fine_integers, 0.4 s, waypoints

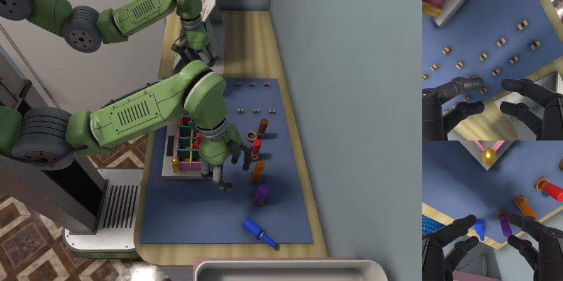R 544 -186 1024, 30 -14 -94, 68 73 11, 45, tips 18 -30 146, 18 30 147, -18 30 146, -18 -30 146. L 463 215 999, 14 0 -99, -76 64 -11, 21, tips 18 18 130, 18 -19 131, -18 -19 131, -18 19 131. Base. Camera 480 -461 1570, 2 55 -83, 100 -1 2
54363,-18622,102352,10495,26035,-210,4474,1817,-3039,14644,1842,3035,14652,-1842,3046,14643,-1842,-3009,14641,46269,21520,99898,-12694,27298,-924,2135,1826,1812,13017,1842,-1923,13104,-1842,-1854,13064,-1842,1855,13097,0,0,0

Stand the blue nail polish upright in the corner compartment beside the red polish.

59054,-26464,99497,9607,23520,-386,4514,1817,-3007,14644,1842,3115,14644,-1842,3056,14637,-1842,-2958,14629,46287,21543,99878,-12695,27299,-911,2140,1824,1818,13016,1842,-1971,13065,-1842,-1843,13071,-1842,1882,13114,-19,-5,0
